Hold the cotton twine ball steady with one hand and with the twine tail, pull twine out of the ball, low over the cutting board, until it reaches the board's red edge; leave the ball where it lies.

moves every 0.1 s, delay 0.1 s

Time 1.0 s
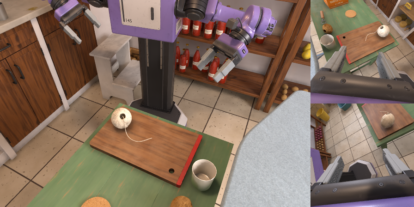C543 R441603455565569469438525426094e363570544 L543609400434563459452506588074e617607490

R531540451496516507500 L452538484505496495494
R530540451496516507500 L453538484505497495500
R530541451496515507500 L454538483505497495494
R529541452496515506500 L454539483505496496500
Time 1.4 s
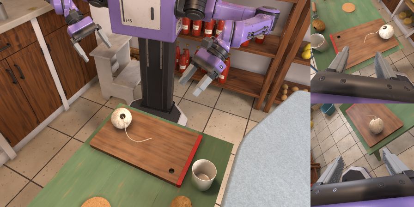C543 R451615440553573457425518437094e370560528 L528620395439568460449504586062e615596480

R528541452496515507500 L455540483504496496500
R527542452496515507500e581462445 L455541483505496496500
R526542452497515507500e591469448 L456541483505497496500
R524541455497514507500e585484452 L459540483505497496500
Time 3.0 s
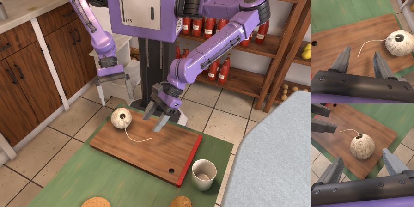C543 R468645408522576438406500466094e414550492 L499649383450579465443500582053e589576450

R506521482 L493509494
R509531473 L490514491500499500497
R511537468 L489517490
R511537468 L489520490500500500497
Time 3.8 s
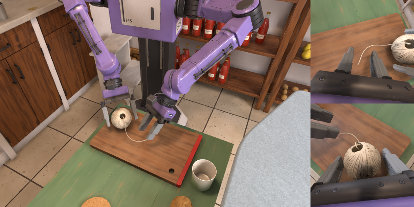C543 R473660395522576439406500466092e422566481 L494657379450579464442500581041e582579445

R501502497500500500497 L498513499
R501501499500500500497 L499509499500500500497
R500500500500500500497 L500505500
R500500500500500500497 L500503500500500500497
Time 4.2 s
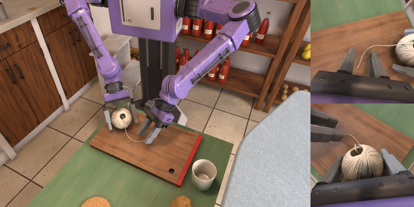C543 R473662393522576438406500466085e424567480 L493662378450579463441500581035e579580443

R500499500500500500497
R500499500500500500497 L500500500500500500497
R500499500500500500497
L500500500500500500496
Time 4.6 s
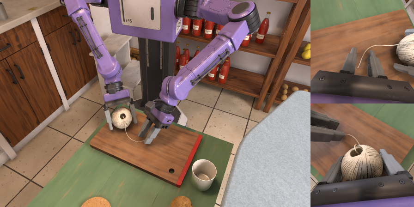C543 R473662393522576439406500466081e424567480 L493663378450579463441500581029e579581443

R500500500500500500497
R500500501500500500497 L500501501500500500504
R500500501500500500497 L500504501
R500499501500500500497 L500506501
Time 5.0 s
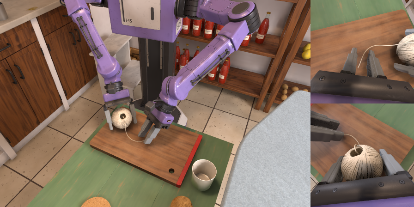C543 R473662393522576439406500466081e424567480 L493663378450579463441500581029e579581443

R500499500500500500497 L500507501
R500499500500500500497 L500507500
R500500500500500500497 L500500500
R500501500500500500497
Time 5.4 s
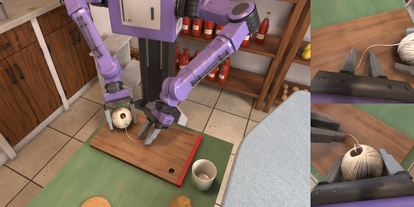C543 R473662393522576438406500466081e424567480 L493664378450578463441500581029e579581443

R500501499500500500497
R500500500500500500497
hold
R500500500500500500497
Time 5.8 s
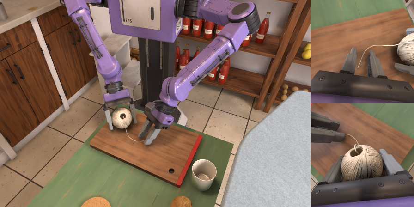C543 R473662393522576438406500466081e424567480 L493664378450579464441500581029e579581443

R500500500500500500497 L500500500500500500471
R500500500500500500497
R500500500500500500497
R500500500500500500497
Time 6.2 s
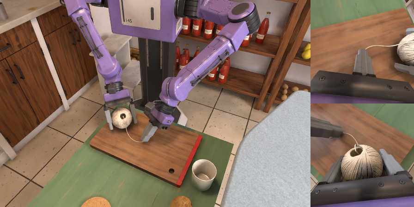C543 R473662393522576438406500466081e424567480 L493664378450579464441500581000e579581443

R500500500500500500497
R500500500500500500497
R500500500500500500497
R500500500500500500497 L500497500
R500500500500500500497 L502493499
R500499500500500500497 L506490497
R500499500500500500497 L510488495
R500500500500500500497 L514490493
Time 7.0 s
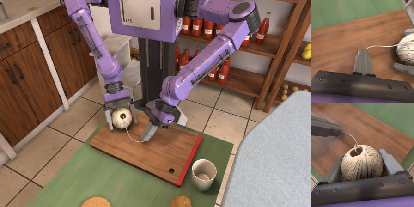C543 R473662393522576439406500466081e424567480 L494662378450579464441500581000e580581444

L515492492
L512495494
hold
hold
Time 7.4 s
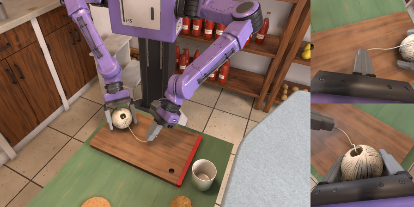C543 R473662393522576439406500466081e424567480 L498660376450579464441500581000e583581445

hold
R500499501500500500497
R500500501500500500497
R500500501500500500497
hold
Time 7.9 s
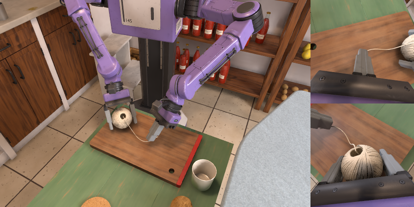C543 R473662393522576439406500466081e424567480 L499659375450579464441500581000e584581445

hold
L505499499500501500500
R500500500500500500497 L511499498500502500500
R500500500500500500497 L524498495500504500500
R500500500500500500497 L534498494500505500500
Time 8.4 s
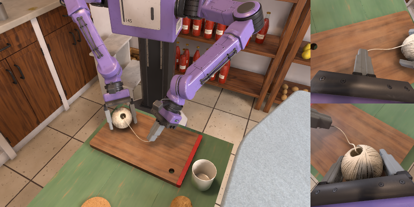C543 R473662393522576438406500466081e424567480 L500659375450579464442500581000e584581446

L542497492500506500500
R500500500500500500497 L545496491500507500500
L547496490500507500500
R500500500500500500497 L547496490500507500500
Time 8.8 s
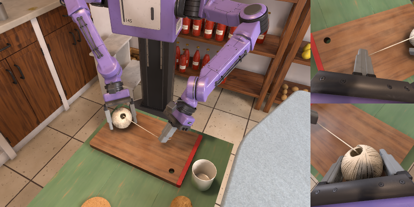C543 R473662393522576439406500466081e424567480 L511658373448579467447500585000e591585450

L547495489500507500500
R499499500500500500497 L547495489500507500500
R499499500500500500497 L546494489500508500500
L546493488500507500500
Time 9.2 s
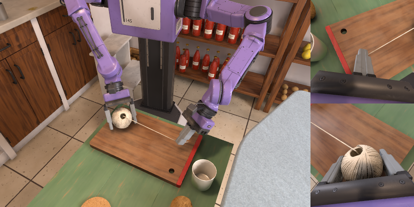C543 R473662393522576439406500466081e424567480 L526657370445579471453500588000e597588454

L543493488500507500500
L539492488500506500500
R500500500 L531493490500505500500
L520495493500504500500
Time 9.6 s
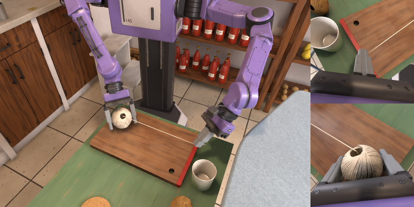C543 R473662393522576439406500466081e424567480 L541655365443578476461500592000e599590455

L506500499
L493506504
L481516510
L475523512
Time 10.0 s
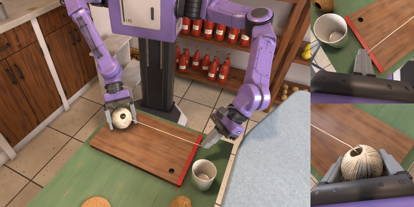C543 R473662393522576439406500466081e424567480 L544654365442578477463500593000e598590455

L478525512
L484521508
L492513505
hold
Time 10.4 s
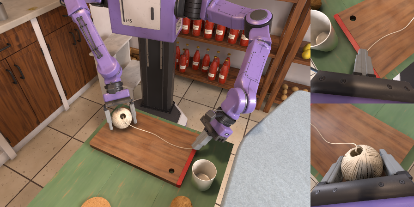C543 R473662393522576439406500466081e424567480 L537661368442578477463500593000e598591454

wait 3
L500500500
hold
hold
L499500500500500500516
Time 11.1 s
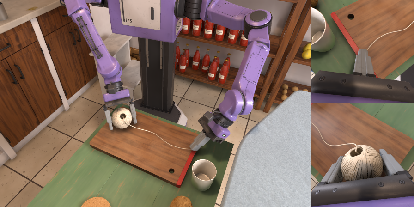C543 R473662393522576439406500466081e424567480 L536663369442578477463500593000e598592454

hold
hold
hold
L500498500500500500508
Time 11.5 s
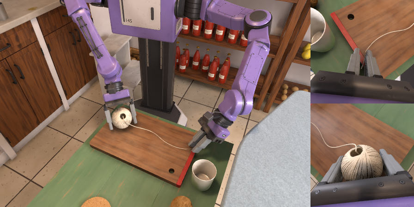C543 R473662393522576439406500466081e424567480 L536663368442578477463500593016e597592454

L500493500
L501485500500500500524
L502473501
L503467501
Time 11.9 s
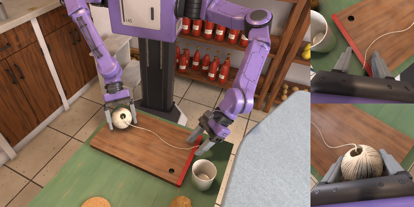C543 R473662393522576439406500466081e424567480 L536661368442578477463500593048e598591454

L503467501
L503475502
L502485501
L501493501500500500503
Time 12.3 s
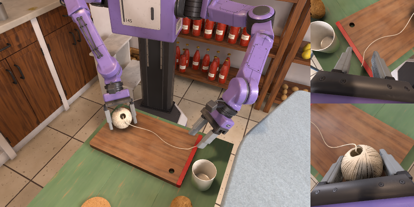C543 R473662393522576439406500466081e424567480 L537651369442578477463500593048e600589457

hold
R500500501500500500497
R500499501500500500497
R500500500500500500497
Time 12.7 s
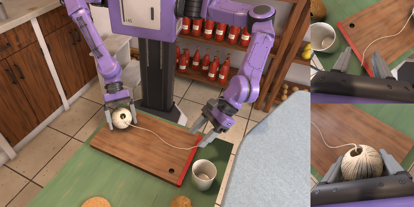C543 R473662393522576439406500466081e424567480 L537650369442578477463500593051e600588457

R500500500500500500497
hold
hold
R500499500500500500514 L501498500500500500503
L502494501500500500514
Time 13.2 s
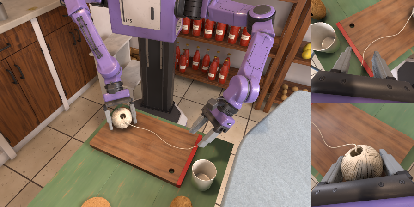C543 R473662393522576439406500466081e424567480 L537650369442578477463500593051e600588457

L504488501
R500499501 L505482502500500500510
R498495505 L505477503
R496488510 L506475503500500500511
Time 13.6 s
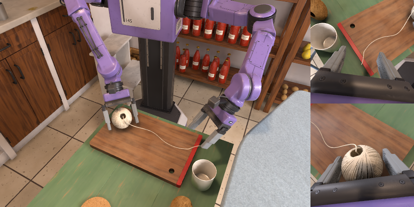C543 R473662393522576439406500466094e423567480 L538647369442578477463500593075e601587458

R493474519 L506475503
R490461528 L507475503500500500508
R487451535 L507475503
R487447537e481451536 L507475503
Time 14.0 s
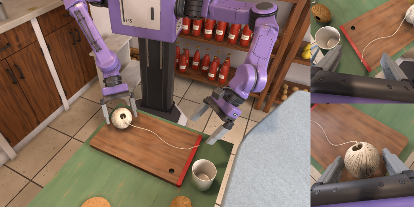C543 R472656397522576438406500466094e420561484 L540640370442578477463500593094e603586460

R488449535e484455537 L506477503
R489454530e487461535 L506480503
R492465523e489472528 L504485502
R495475516e492482521 L503489501
